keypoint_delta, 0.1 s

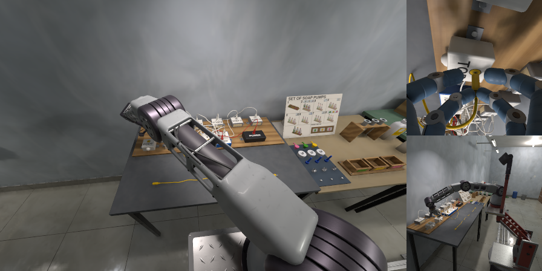R -231 605 600, 49 85 18, -35 0 94, 22, tips 18 -19 131, 18 19 130, -18 10 146, -18 -6 145. Base. Head -6 45. Camera 692, 0 70 71, 100 0 0

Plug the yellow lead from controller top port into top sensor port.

R501509500499500500499501500t500500500i500500500m500487494r500517491 B500500500 E500500
